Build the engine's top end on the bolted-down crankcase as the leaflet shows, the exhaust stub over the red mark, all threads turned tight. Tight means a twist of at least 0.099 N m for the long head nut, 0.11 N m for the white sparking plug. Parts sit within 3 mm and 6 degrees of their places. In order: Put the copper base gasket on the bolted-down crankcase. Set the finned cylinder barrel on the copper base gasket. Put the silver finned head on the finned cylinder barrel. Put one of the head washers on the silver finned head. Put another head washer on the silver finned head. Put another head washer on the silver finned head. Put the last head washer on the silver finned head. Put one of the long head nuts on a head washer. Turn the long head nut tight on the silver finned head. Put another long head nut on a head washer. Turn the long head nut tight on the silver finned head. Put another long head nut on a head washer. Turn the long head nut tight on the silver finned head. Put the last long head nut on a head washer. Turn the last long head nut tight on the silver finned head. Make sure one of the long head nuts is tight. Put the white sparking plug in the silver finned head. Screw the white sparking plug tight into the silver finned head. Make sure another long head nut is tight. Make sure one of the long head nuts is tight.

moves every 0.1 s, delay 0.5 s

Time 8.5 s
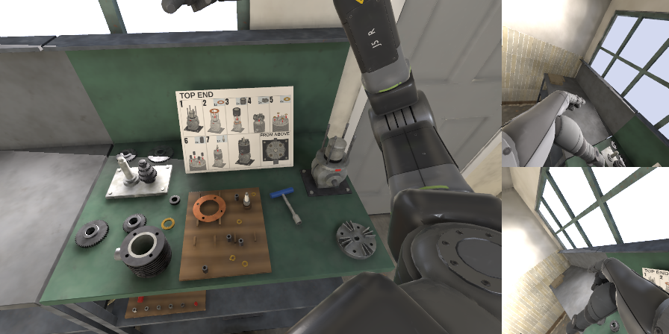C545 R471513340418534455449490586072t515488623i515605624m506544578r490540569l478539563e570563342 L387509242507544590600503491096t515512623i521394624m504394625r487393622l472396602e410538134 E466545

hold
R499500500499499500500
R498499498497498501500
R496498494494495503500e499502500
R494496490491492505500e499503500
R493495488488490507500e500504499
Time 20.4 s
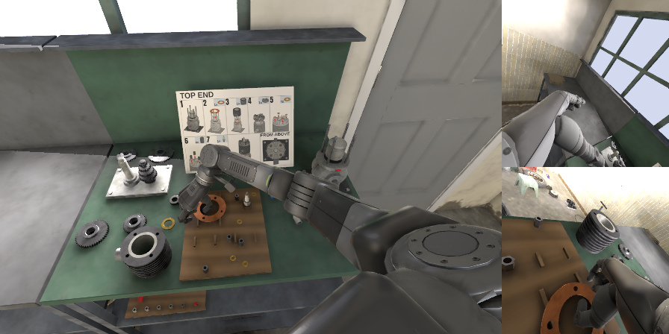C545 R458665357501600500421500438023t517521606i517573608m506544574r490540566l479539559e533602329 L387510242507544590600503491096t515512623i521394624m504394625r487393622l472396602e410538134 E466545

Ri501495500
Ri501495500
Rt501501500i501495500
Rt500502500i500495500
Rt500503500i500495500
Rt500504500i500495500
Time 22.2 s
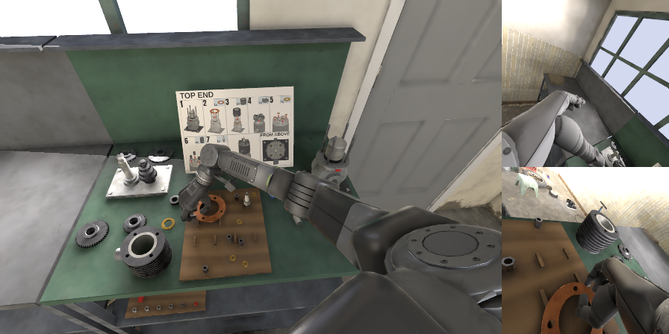C545 R458665357500600500421500438007t518530606i518560608m506544570r490540562l479539556e533602329 L387510242507543590600503491096t515512623i521394624m504394625r487393622l472396602e410538134 E466545

R500484500
R500478501
R501479501
R501487501
R501494501
hold
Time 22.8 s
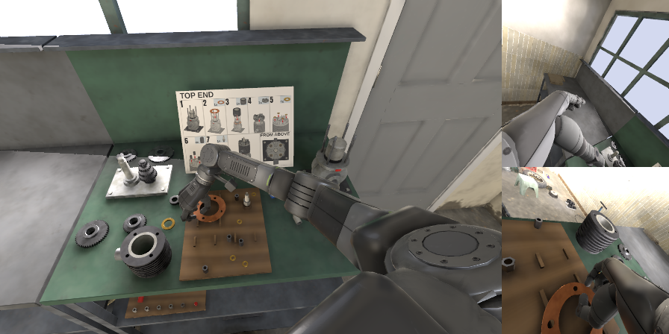C545 R458664357501600500422500438007t518530606i518560608m507544568r490541561l479540555e534602329 L387510242507544590600503491096t515512623i521394624m504394625r487393622l472396602e410538134 E466545

hold
hold
R511489504500501500500
R522478508500502500500
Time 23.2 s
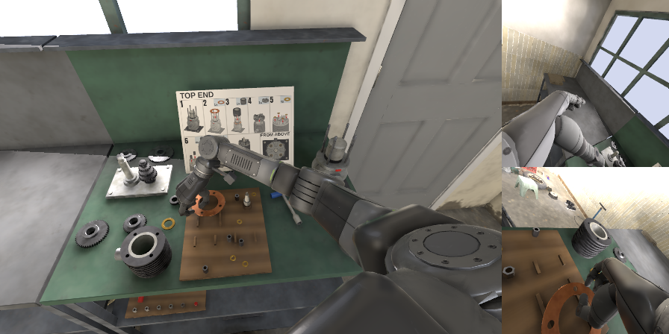C545 R458656357500600500421500438006t518530607i518560608m507544568r490541561l479540555e536601331 L387510242507544590600503491096t515512623i521394624m504394625r487393622l472396602e410538134 E466545

R533469512501504500500
R537466513501504500500
R539464514500504500500
R539464514500504500500
R540464514500505500500
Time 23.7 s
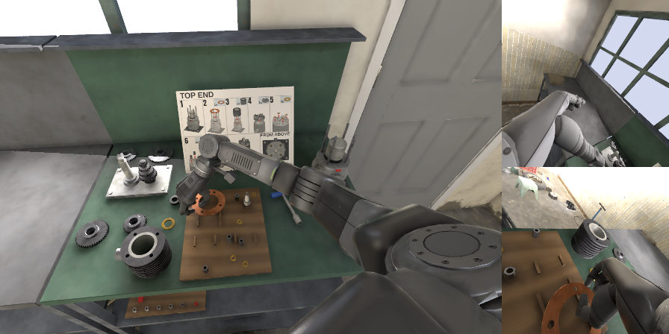C545 R459655357501600500421500438006t518530607i518560608m507544568r490541561l479540555e538600331 L387510242507544590600503491096t515512623i521394624m504394625r487393622l472396602e410538134 E466545

R539466514500504500500
R540467514500504499500e531481502
R540467515500504499500e530479501
R542468516500505500500
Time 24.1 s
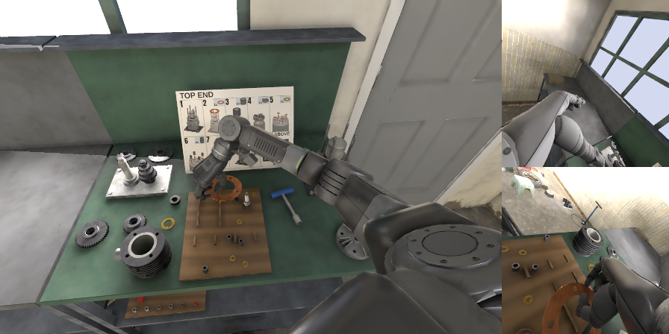C545 R473641363500600501418501443006t518530607i518560608m507544568r490541561l479540555e552597334 L387510242507544590600503491096t515512623i521394624m504394625r487393622l472396602e410538134 E466545

R542469516500504500500
R543471516501504500500
R543472516501504499500
R545474516500505499500
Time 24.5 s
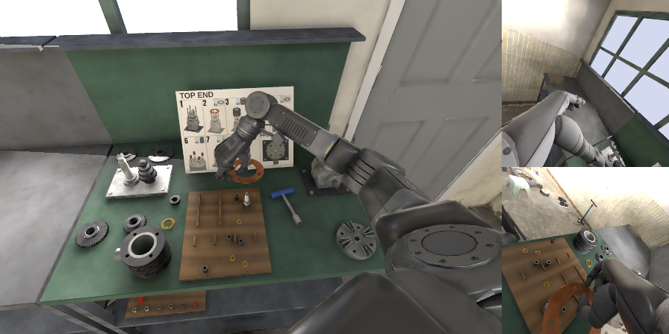C545 R487629367500600501415501448006t518530607i518560608m507544568r490541561l479540555e566590335 L387510242507544590600503491096t515512623i521394624m504394625r487393622l472396602e410538134 E466545

R546476516500505500500
R548480517500504500500
R548484518501504499500
R548489518501504499500
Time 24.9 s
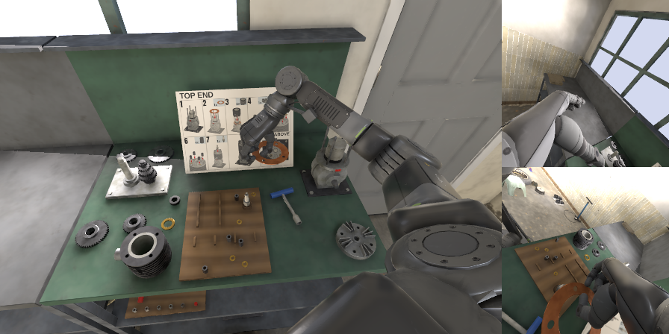C545 R507614374500600503411501454006t518530607i518560608m507544568r490541561l479540555e577582334 L387510242507544590600503491096t515512623i521394624m504394625r487393622l472396602e410538134 E466545

R550494519501504499500
R550501518500504500500
R547506517500505500500
R538510514501504499500
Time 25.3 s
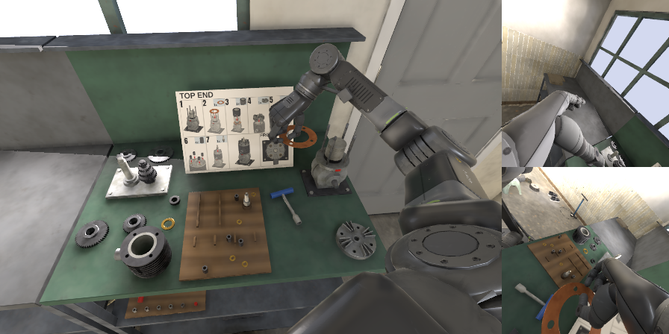C545 R526605381500600503409501460006t518530607i518560608m507544568r490541561l479540555e586575331 L387510242507544590600503491096t515512623i521394624m504394625r487393622l472396602e409538134 E466545

R527510511
R513506506500501499500
hold
hold
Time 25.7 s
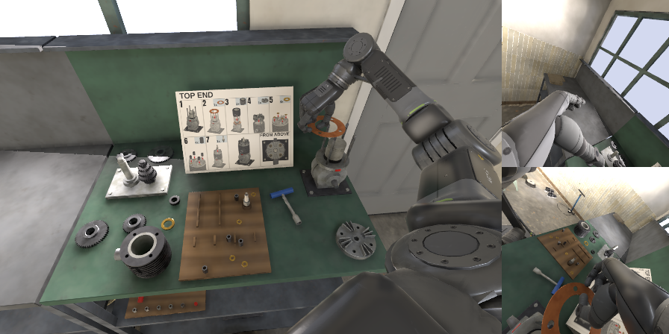C545 R547602389500600504406502465007t518530607i518560608m507544568r490541561l479540555e591571329 L387510242507544590600503491096t515512623i521394624m504394625r487393622l472396602e409538134 E466545

hold
R499499500
hold
hold
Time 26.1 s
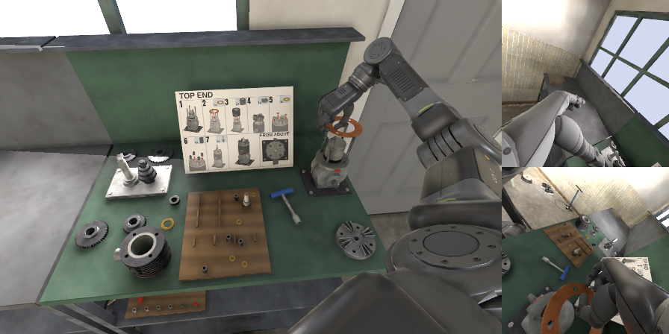C545 R559606393500600504405502469007t518530607i518560608m507544568r490541561l479540555e592570328 L387509242507544590600504491096t515512623i521394624m504394625r487393622l472396602e409538134 E466545

R498499500
hold
hold
hold
R498500501
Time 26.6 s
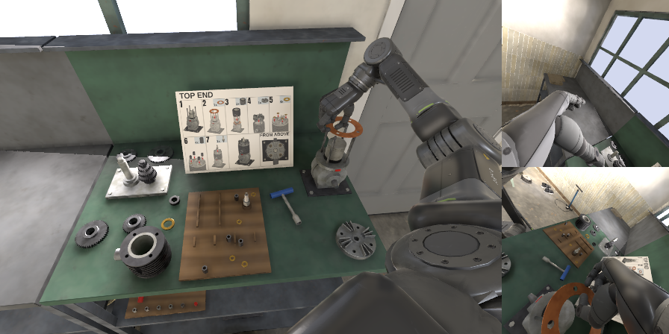C545 R559606393501600504405502469007t518530607i518560608m507544568r490541561l479540555e592570329 L387510242507544590600504491096t515512623i521394624m504394625r487393622l472396602e409538134 E466545

R497501500501501499500
R496502500
R497503500
R498504500
R499505501
R499504501
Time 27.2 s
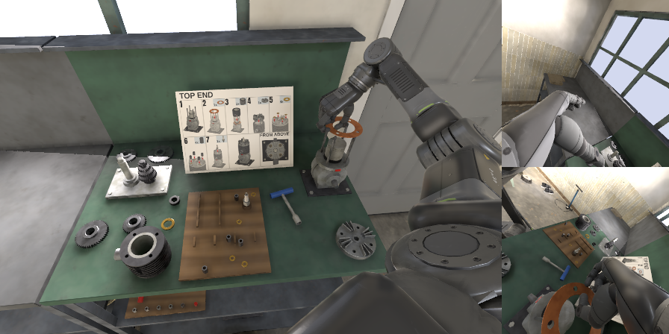C545 R559606393501600504405502469007t518530607i518560608m507544568r490541561l479540555e592570329 L387510242507544590600503491096t515512623i521394624m504394625r487393622l472396602e409538134 E466545

R499505501
R499504500
R499504500
R499503500
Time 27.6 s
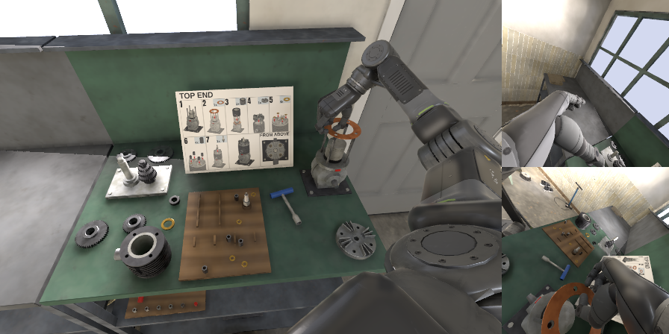C545 R558608393502600505405503470007t518530607i518560608m507544568r490541561l479540555e593571328 L387510242507544590600504491096t515512623i521394624m504394625r487393622l472396602e409538134 E466545

hold
hold
hold
R499506501
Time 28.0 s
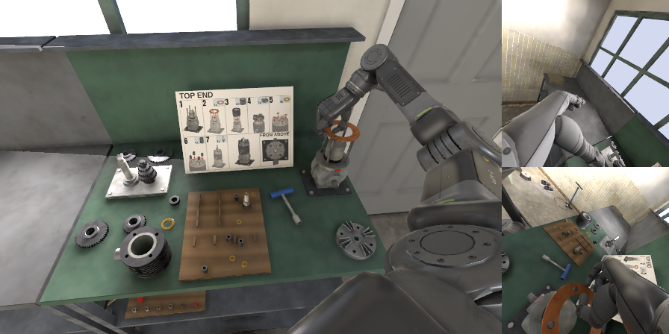C545 R558610393502600505405503470007t518530607i518560608m507544568r490541561l479540555e593571328 L387510242507544590600504491096t515512623i521394624m504394625r487393622l472396602e409538134 E466545

R499512501e501501499
R499515500
R499513500
R499514500
R499513501
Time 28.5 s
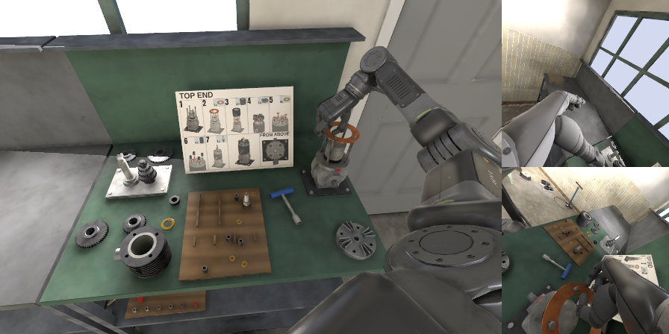C545 R558611393502600505405503470007t518530607i518560608m507544568r490541561l479540555e593572328 L387510242507544590600504491096t515512623i521394624m504394625r487393622l472396602e409538134 E466545

R499508501
hold
R498500500
hold
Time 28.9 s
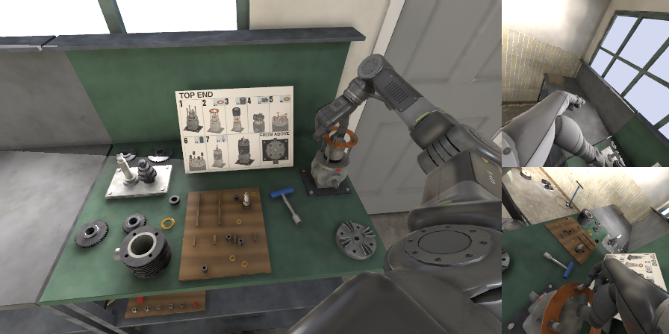C545 R559616393502600505405503470007t518530607i518560608m507544568r490541561l479540555e593572327 L387509242507544590600504491096t515512623i521394624m504394625r487393622l472396602e409538134 E466545

hold
hold
Rt499502498i500497499
Rt500501500i500499500
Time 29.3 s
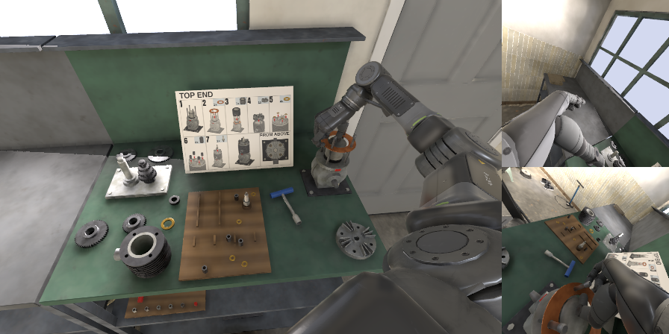C545 R559620393502600505405503470007t518530607i518560608m507544568r490541561l479540555e593574327 L387509242507544590600503491096t515512623i521394624m504394625r487393622l472396602e409538134 E466545

Rt500499500i500501500
Rt500498500
Rt500497500i500502500
Rt500497500i500503500
Rt500495500i499507500m500500501r500500501l500500501
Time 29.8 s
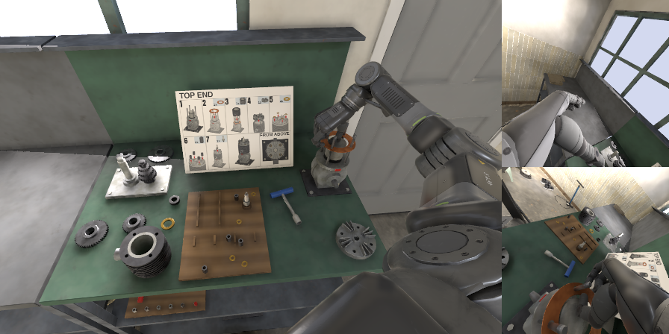C545 R558620393502600505405503470006t517530607i518560608m507544568r490541561l479540555e593574327 L387509242507544590600504491096t515512623i521394624m504394625r487393622l472396602e409538134 E466545

Rt500493500i499508500m500500503r500500502l500500502
Rt499497499m500500505
Rt500500499r500500502l500500502
Rm500500503r500500502
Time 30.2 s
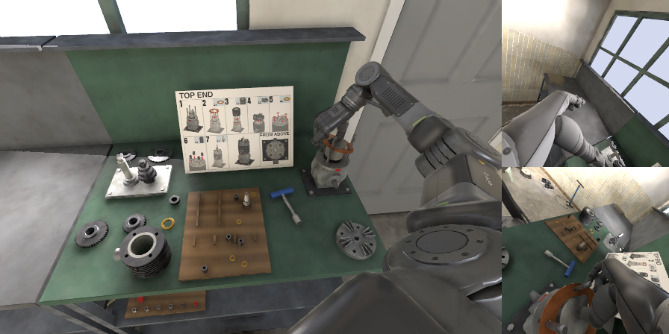C545 R558620393502600505405503470010t517528607i518562608m506544568r490541561l479540555e593574327 L387509242507544590600504491096t515512623i521394624m504394625r487393622l472396602e409538134 E466545

Rt500501500r500500502
R499498501l500500501
R499488500r500499501
R499476500l500499501
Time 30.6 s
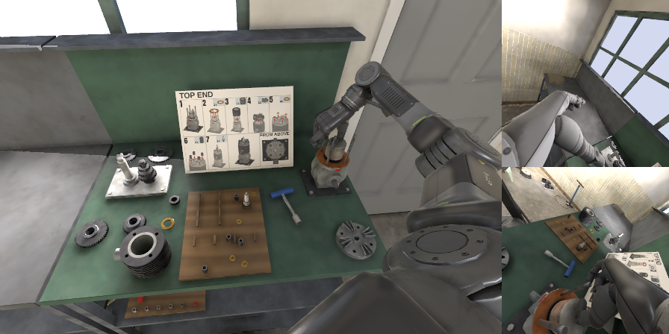C545 R558620393502600505405503470020t517522607i517569608m506544571r490541563l479540557e593574327 L387509242507544590600503491096t515512623i521394624m504394625r487393622l472396602e409538134 E466545

R499469500
R499469501l501499501
R499469501
R499471500
R499482500
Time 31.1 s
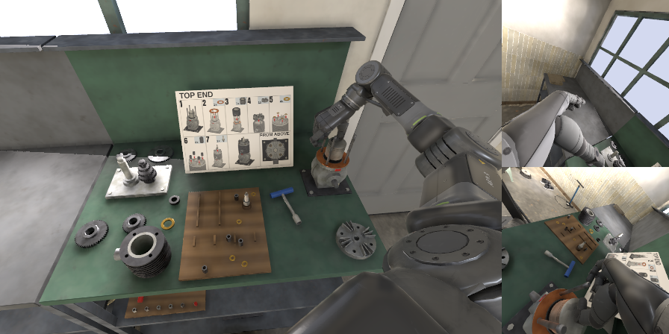C545 R558619393502600505405503470019t517523606i517570608m506543574r490541565l478540559e593573327 L387509242507544590600504491096t515512623i521394624m504394625r487393622l472396602e409538134 E466545

hold
hold
hold
hold
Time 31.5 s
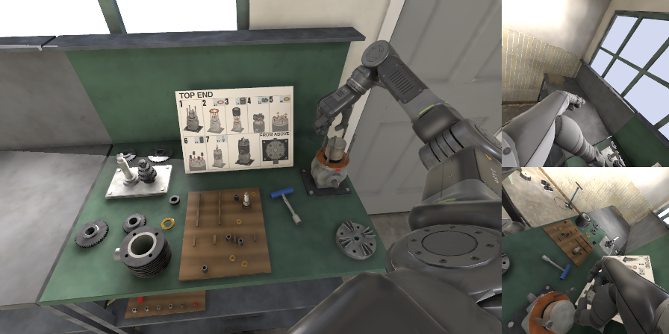C545 R559606393502600505405503470019t517523606i517570608m506543574r490540566l479539560e593570328 L387509242507544590600504491096t515512623i521394624m504394625r487393622l472396602e409538134 E466545

hold
hold
Rt500498504i499504506m500500505r500500501
Rt501489513i500515514m499503521r499499514l500499504
Rt502476517i501527516m498525542r498511539l500501526
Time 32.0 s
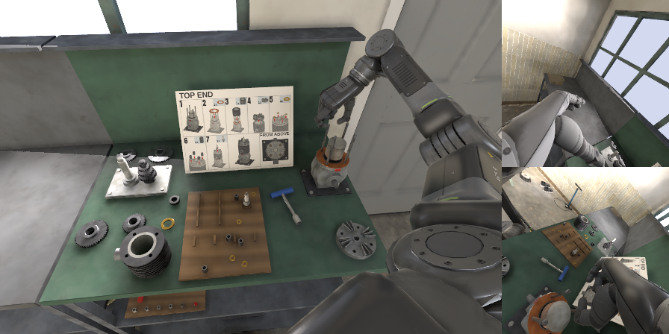C545 R559602393502600505405503470019t517523606i517570608m506543574r490540566l479539560e593568329 L387509242507544590600504491096t515512623i521394624m504394625r487393622l472396602e409538134 E466545

Rt498470511i503528508m498548542r496541552l497524546
Rt498477503i505517501m499556526r498567537l493560537
Rt497489499i503507499m500533508r500549515l493559515
Rt499496499m500518500r501526500l497535497
Rm500507500r500509498l500512495
Rt500499500l500506497
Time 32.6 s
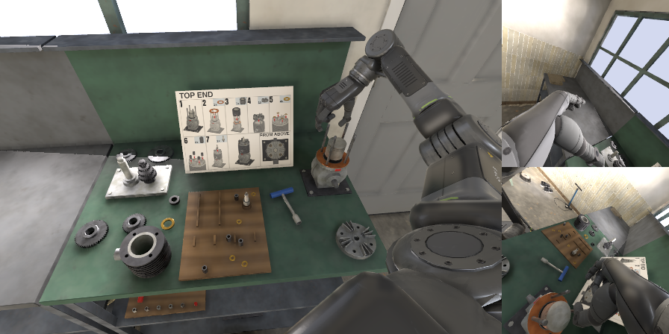C545 R559602393502600505405503470042t518511620i516588623m505548599r490539585l479536569e593568329 L387509242507544590600504491096t515512623i521394624m504394625r487393622l472396602e409538134 E466545

hold
R497498500t500508502i500498501m500497500r500497500l499497502
R487494496498505501500t500512501i500492501m500491499r500491500l500491505
R475491490497511501500t500511501i500489501m500489500r500487500
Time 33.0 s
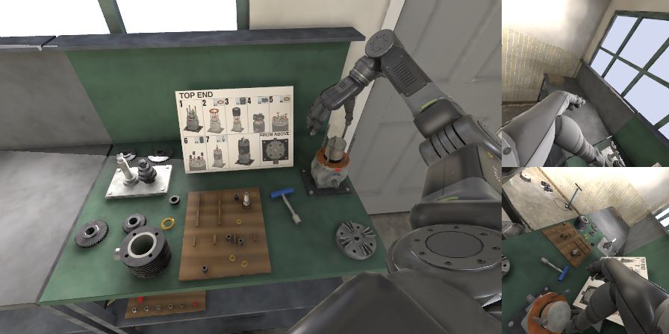C545 R559602393502600505405503470096t515489623i521606624m504602625r488602623l472598606e593568329 L387509242507544590600503491096t515512623i521394624m504394625r487393622l472396602e409538134 E466545

R465490485496516501500t500511500i500488500m500488500r500488500l501491504
R459492483496518501500t500511500i500489500m500487500r500487500l500493502e515494488
R457495482496519502500t500511500i500488500m500488500r500489500l500495501
R456498481495519502500t500504500i500497500m500499500r500495500
